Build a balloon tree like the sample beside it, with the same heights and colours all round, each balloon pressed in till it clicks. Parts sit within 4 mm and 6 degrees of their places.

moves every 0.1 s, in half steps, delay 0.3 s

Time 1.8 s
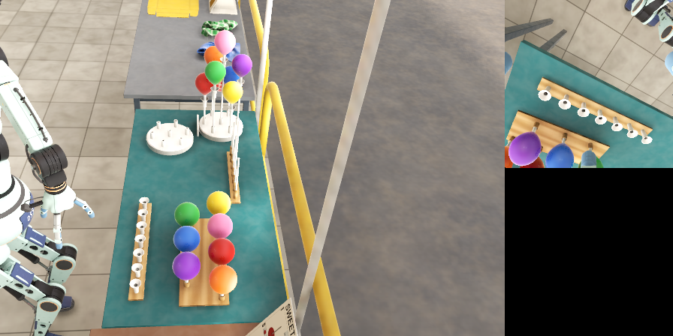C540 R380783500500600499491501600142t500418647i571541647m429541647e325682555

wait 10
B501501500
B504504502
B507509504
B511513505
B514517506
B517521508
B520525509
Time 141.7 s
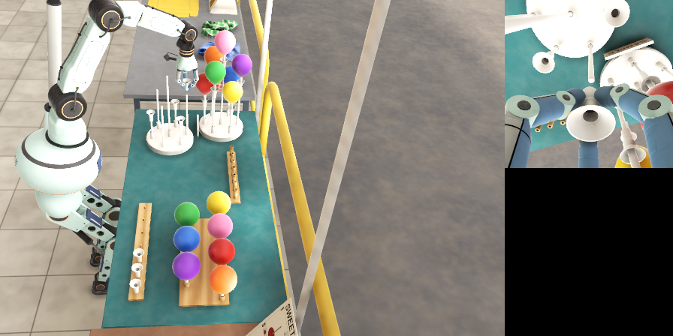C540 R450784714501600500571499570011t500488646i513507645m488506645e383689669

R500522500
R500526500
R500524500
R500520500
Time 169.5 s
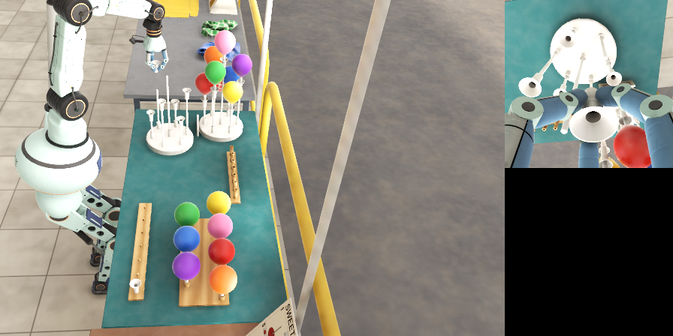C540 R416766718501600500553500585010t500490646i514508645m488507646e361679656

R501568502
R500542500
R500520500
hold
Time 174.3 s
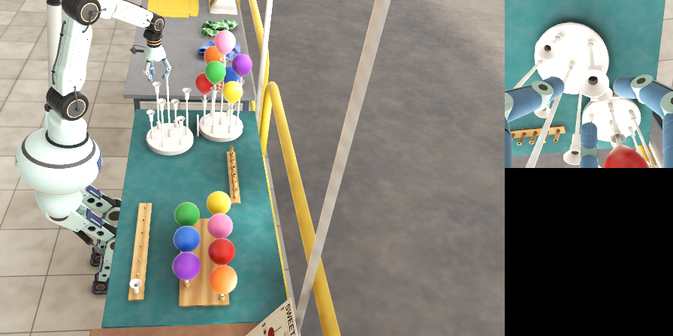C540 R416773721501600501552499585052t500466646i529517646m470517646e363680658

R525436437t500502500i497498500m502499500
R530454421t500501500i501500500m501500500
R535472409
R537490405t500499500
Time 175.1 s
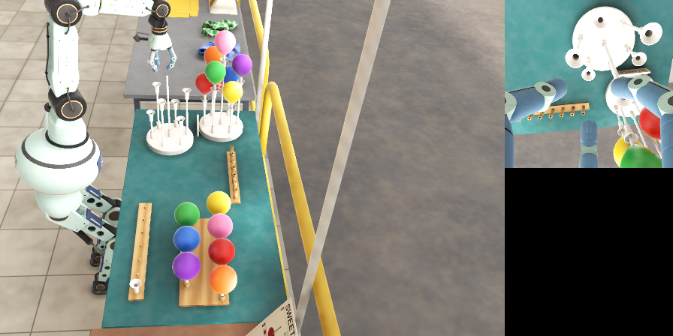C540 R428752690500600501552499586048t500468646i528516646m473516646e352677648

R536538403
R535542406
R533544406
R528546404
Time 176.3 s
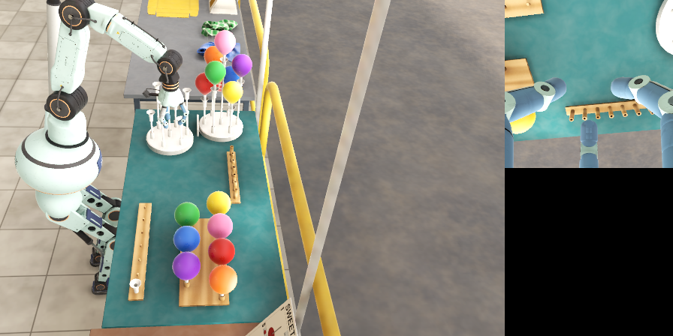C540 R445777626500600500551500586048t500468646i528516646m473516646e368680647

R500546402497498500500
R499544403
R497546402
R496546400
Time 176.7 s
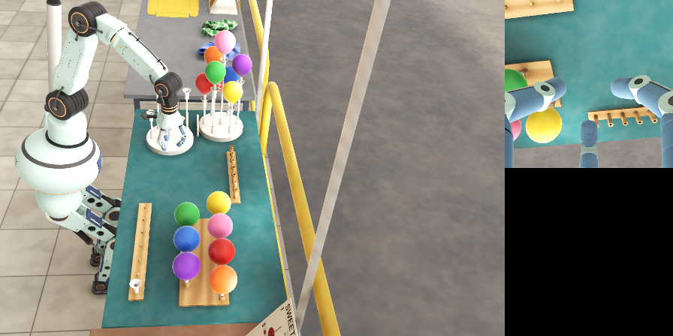C540 R445787604500600500550500587048t500468646i528516646m473516646e377684640

R495544402
R492544402
R490544400
R490542403
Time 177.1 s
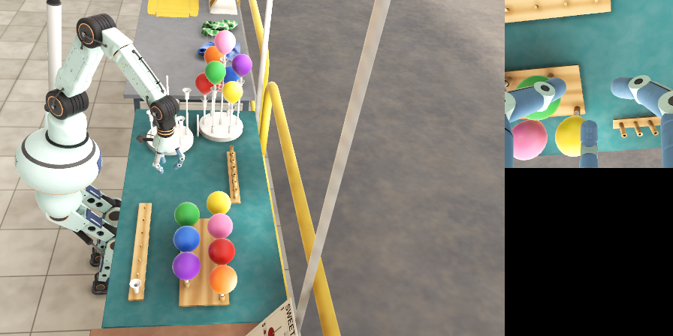C540 R444796583500600500550500587048t500468646i528516646m473516646e386689629

R489544404
R489544404
R487542403
R485542402
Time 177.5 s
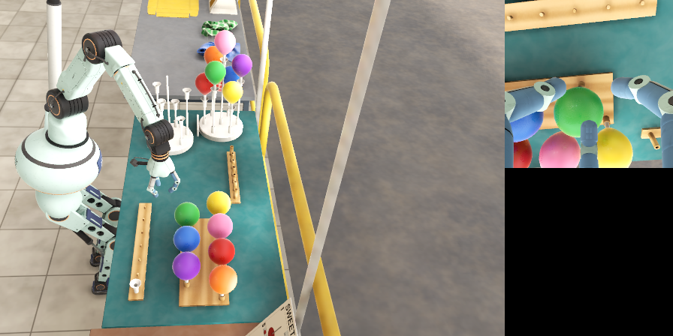C540 R442806561500600500550500587048t500468646i528516646m473516646e392698615

R483542404
R483542404497498500500
R483542404
R482542405
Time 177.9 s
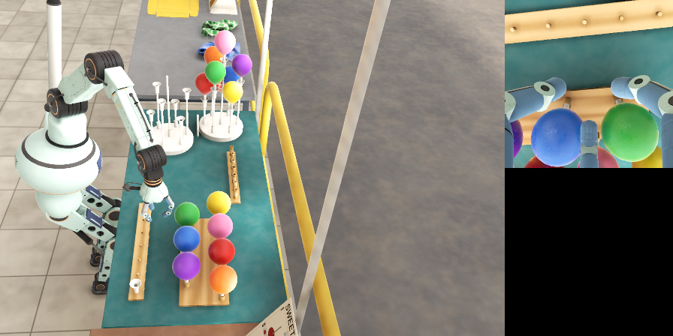C540 R439815539500600500550500587048t500468646i528516646m473516646e395709600

R480542404499500498500
R480542404
R480540406
R481538413
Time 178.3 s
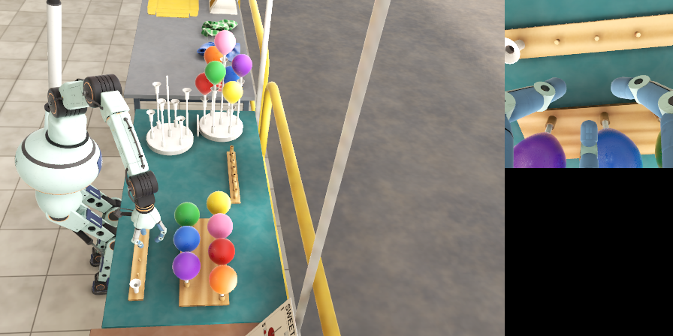C540 R435824518500600499549501587048t500468646i528516646m473516646e395723585

R483534425
R486526444
R491516462
R497508481
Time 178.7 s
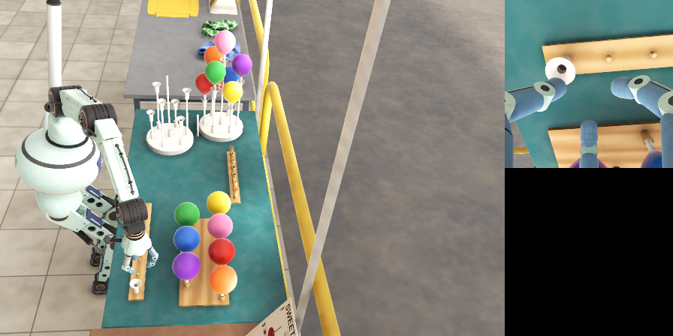C540 R430832499500600499549501587048t500468646i528516646m473516646e392743572

hold
hold
R500500500
R500502500
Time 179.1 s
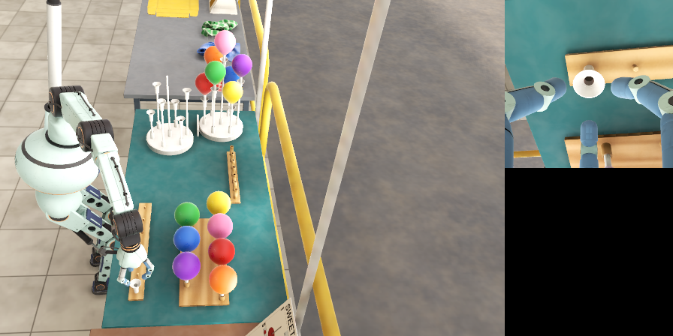C540 R429835494500600499549501587048t500468646i528516646m473516646e391750569

R500518500
R500538500
R500554500
R500560500t500504500i496498500m503498500
R498552501
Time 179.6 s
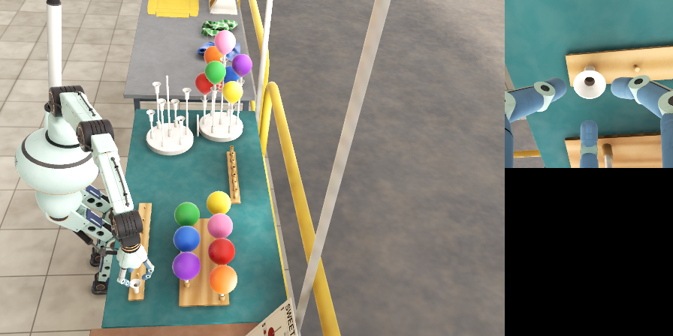C540 R429837494500600499549501587048t500468646i528516646m473516646e391752568

R500534500t500504500i496498500m503498500
R500516500t500504500i496498500m503498500
Rt500504500i496498500m503498500
Rt500504500i496498500m503498500
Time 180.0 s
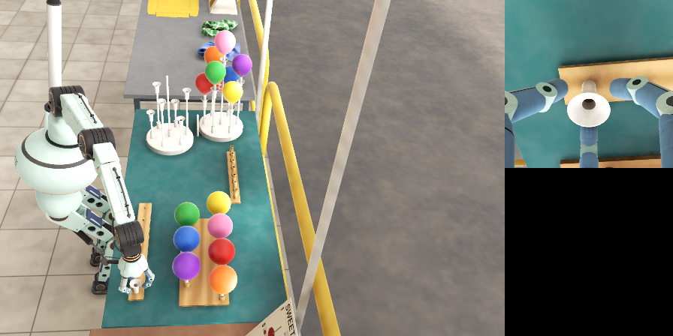C540 R429849494500600499549501587042t500471646i525514646m475515646e391759567

Rt500504500i496498500m503498500
Rt500504500i496498500m503498500
Rt500504500i496498500m503498500
Rt500504500i496498500m503498500
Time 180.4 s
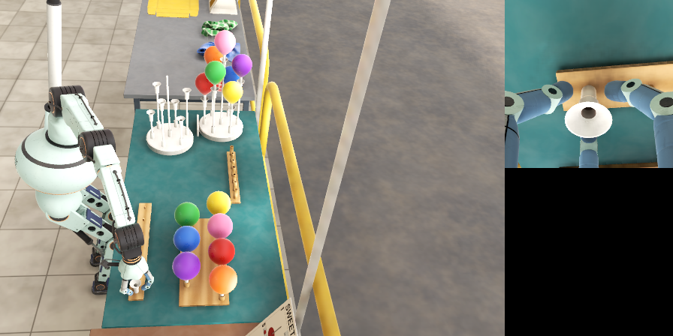C540 R429850494500600499549501587033t500476646i521512646m478513646e391759567

Rt500504500i496497500m503498500
Rt500504500i496497500m504498500
Rt500504500i496497500m499501500
Rt500504500i496498500
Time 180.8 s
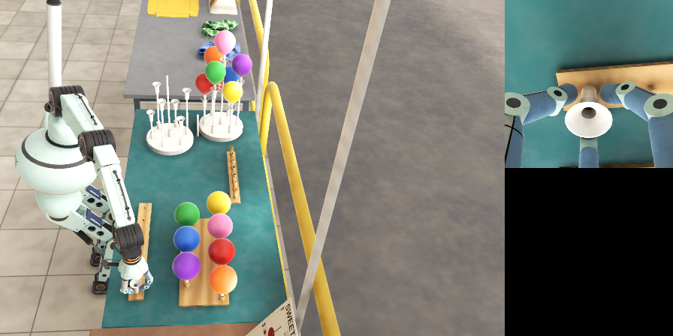C540 R429850494500600499549501587024t500481646i516510647m482510646e391759567

Rt500504500i495498500
Rt500502499i496498498m505497499
Rt500505497i492495495m511494496
Rm510494496
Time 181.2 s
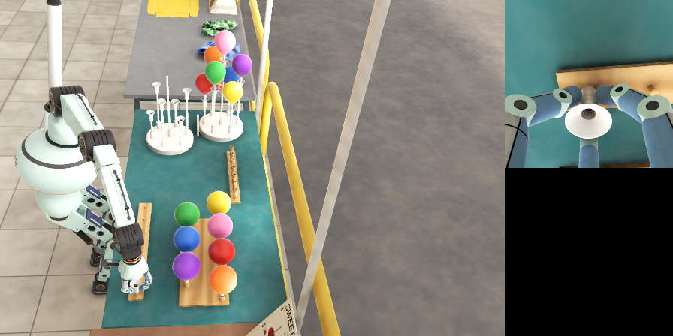C540 R429850494500600499549501587017t500485646i512507647m482511646e391759567

Rt500506497i492496495m509495496
R500498500t500506497i491497495m510494495
R500480500
R500462500t500506497
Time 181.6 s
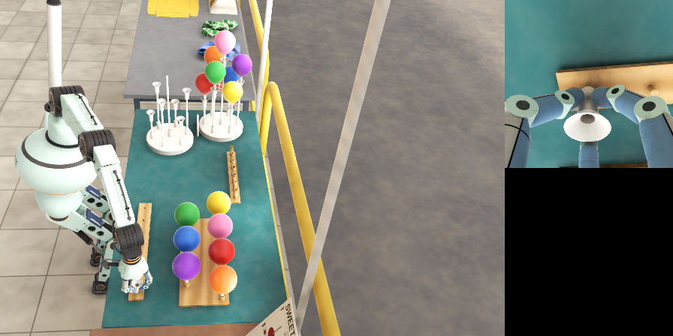C540 R429850494500600499549501587013t500487645i510505645m484509646e391759567

R501452507t500506497i492496495
R499452520m510495495
R501450547t500506497m511494495
R502452572
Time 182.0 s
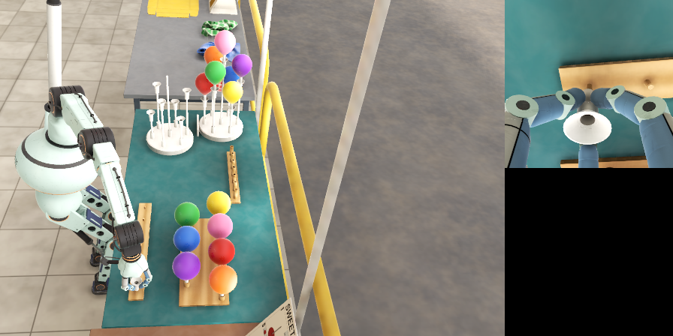C540 R429845494500600499549501587011t500488645i510505645m484508646e391753568

R500452589t500507496i491495495m512494494
R500452595t500508496i489494494m513493493
R501454599
R500454601
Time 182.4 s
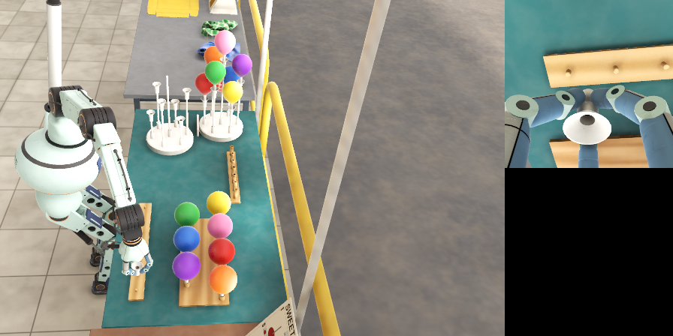C540 R429834506501600498549501587011t500488645i510505645m485508646e393731578

R500456601
R501456599
R501456599503502500500
R501458599
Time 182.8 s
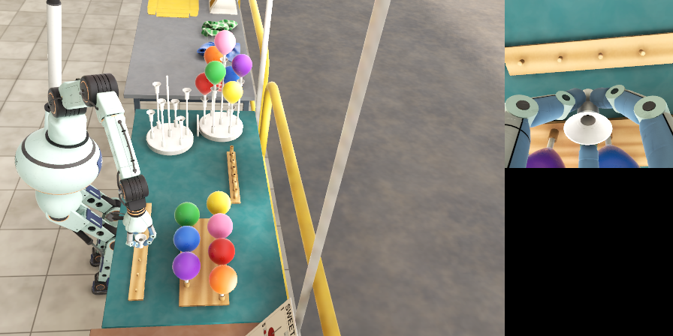C540 R429824527501600498549502587010t500488645i510504645m485508645e392711594

R501458602
R500458601
R501458602
R502458601
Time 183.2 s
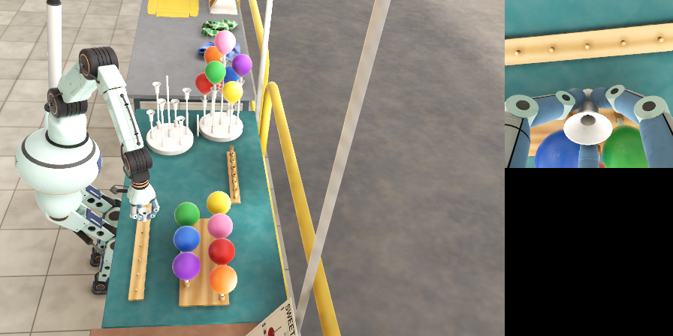C540 R429814550501600498550501587010t500488645i510504645m485508645e389698610

R501458599
R501458599i490495495m513492493
R502458601
R502458601
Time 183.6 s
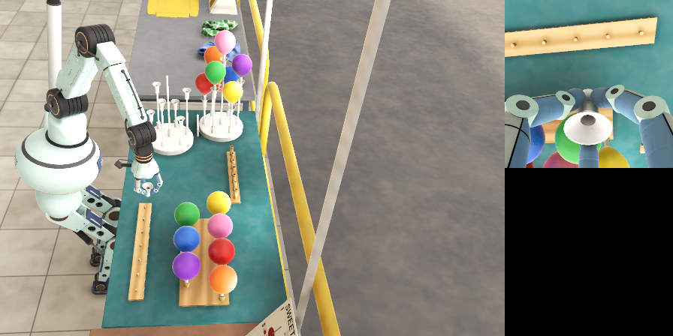C540 R429805572501600498550501587010t500488645i510504645m485508645e382688626

R501458599
R501458599
R502458601
R501458602
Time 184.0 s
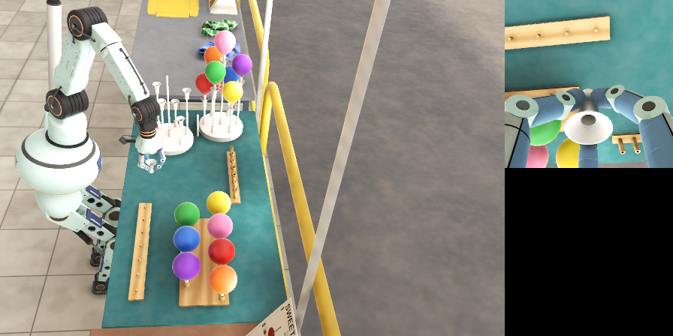C540 R429796594501600498550501587011t500488645i510504645m485508645e372682640

R502458601
R502460601
R502460601
R504458602
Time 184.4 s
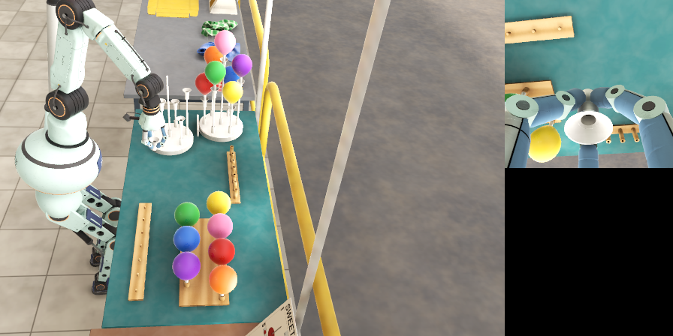C540 R429787617501600498550501587011t500488645i510504645m485508645e359679649

R504458602
R504460602503502500500
R502460604t501507497m514492492
R504462602
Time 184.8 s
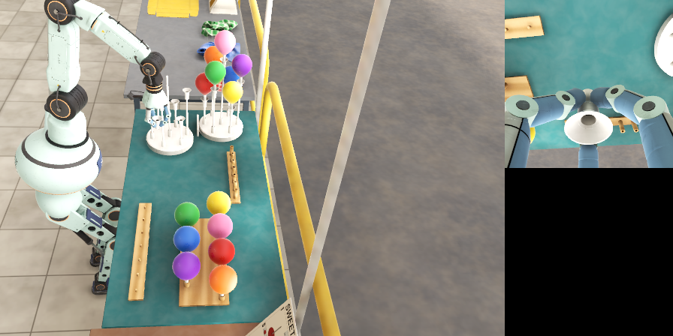C540 R429778639501600498550501587011t500488645i510504645m485508645e350677651

R503460605
R502460604t501508496
R503462605
R505464604
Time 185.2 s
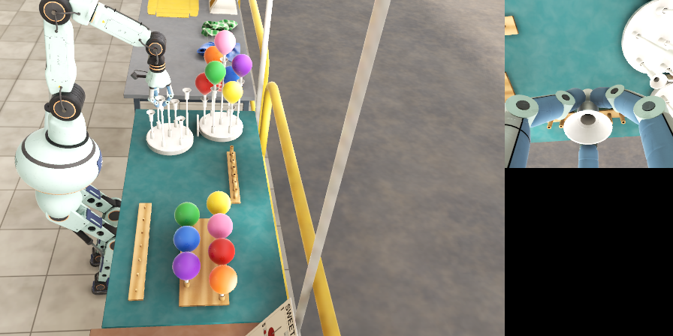C540 R429769662502600499551500586011t500488645i510504645m485508645e348677649

R505466607
R502468607
R502472601t501508496m513492493
R502480591t501508496
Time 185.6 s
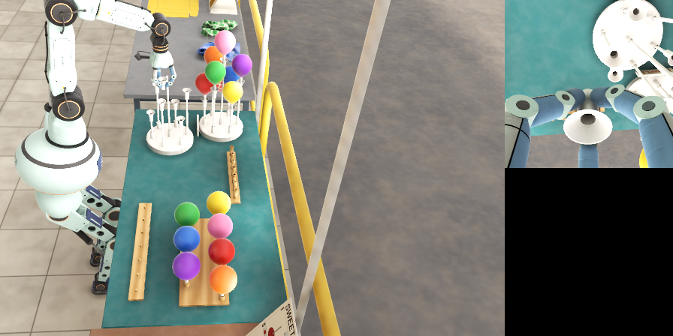C540 R429761684502600499551500586011t500488645i510504645m486508645e353678649

R502494567t501508496
R502504543t501508496
R501504520t501508496
Rt501508496
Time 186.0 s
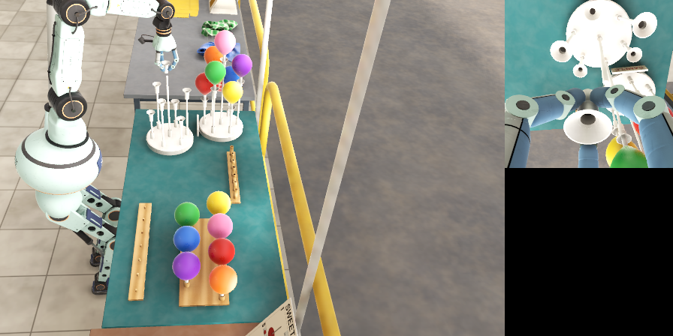C540 R429756705501600499551500586011t500488645i510504645m485508645e361679654

Rt501508496
Rt502508496
R500502500t502508496
R500512494t502508496
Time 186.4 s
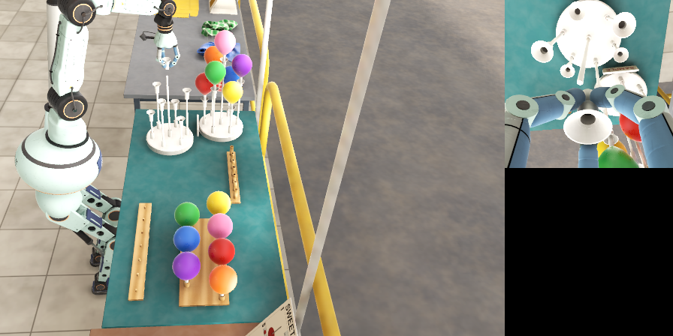C540 R430757709501600500551499586011t500488645i510504645m485508645e362679655

R499520490t502508496m512492493
R501524489t502508496
R499522490t502508496
R500520494t502508496
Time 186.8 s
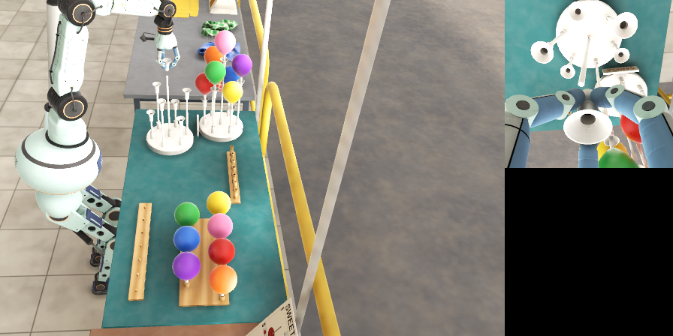C540 R430759708501600500551499586011t500488645i510504645m485508645e362679655

R502514499t502508496
R500514500t502508496
R500512500t502508496
R500508500t502508496
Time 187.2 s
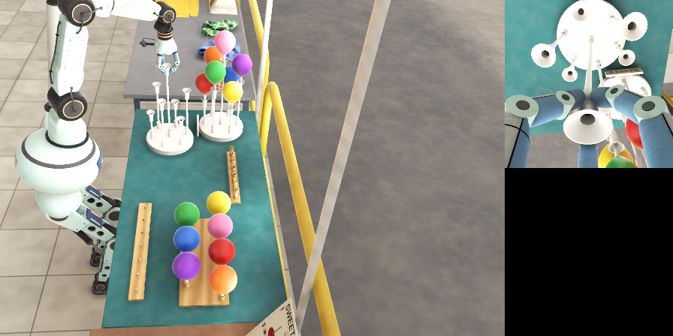C540 R430763706501600500551499586011t500488645i510504645m485507645e362679655

Rt502508496
Rt502508496
Rt502508496
R498500501t502509496
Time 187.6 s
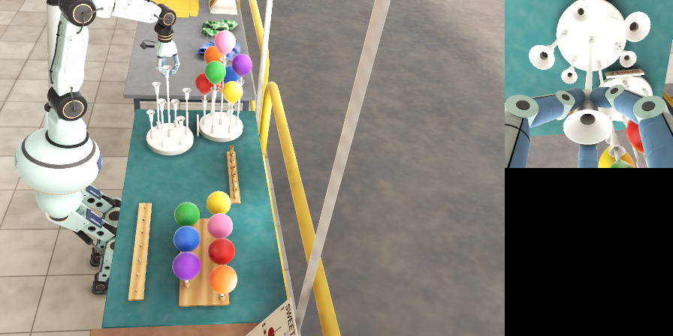C540 R430765706501600500551499586011t500488645i510504645m485507645e362680655

R500506506t502509496m513492492
R502512509t502508496i490495495
R503516510t502508496
R502514511t502508496
R500508506t501505498i494498498m508495496
Rt501505498
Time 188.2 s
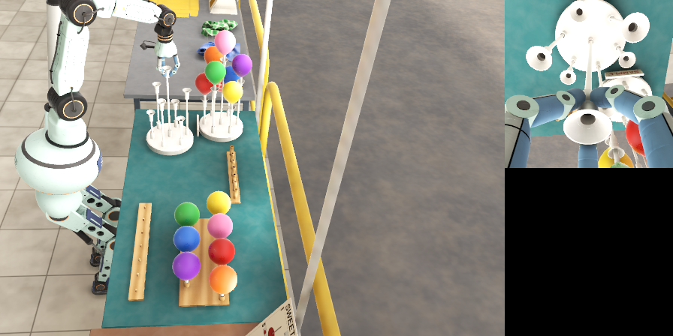C540 R430767708501600500551499586010t500488645i510504645m485507645e364680657

Rt501505498i494497497
Rt501506497
Rt501504498i495498498m506496497
Rt500501499i498499499m502499499
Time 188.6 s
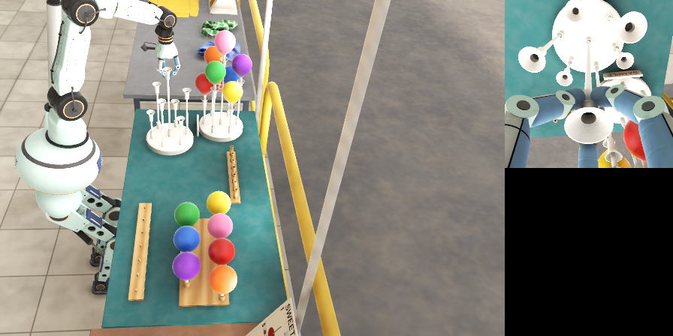C540 R430768709501600500551499586011t500487645i511505646m485508645e364680657

Rt500499500i501501500m499500500
Rt500497500i503502500m497501500
Rt500495500i505503500m496502500
Rt500481500i517511500m484510500
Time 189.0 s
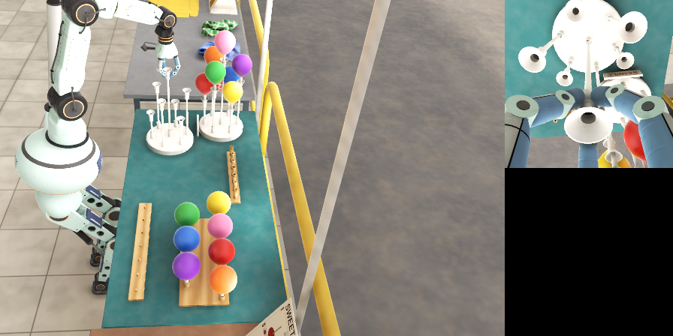C540 R430768709501600500551499586013t500486646i511504646m485508645e364680657

Rt500473501i525516501m477515501
Rm482511501
Ri513508500m491506500
Rm498501500
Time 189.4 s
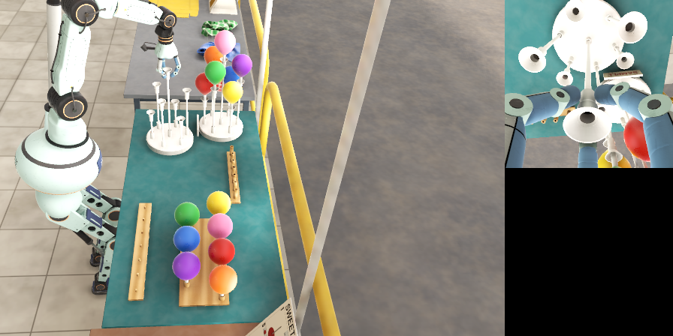C540 R430768709501600500551499586035t500474646i520510646m476513646e364680657

hold
hold
hold
hold
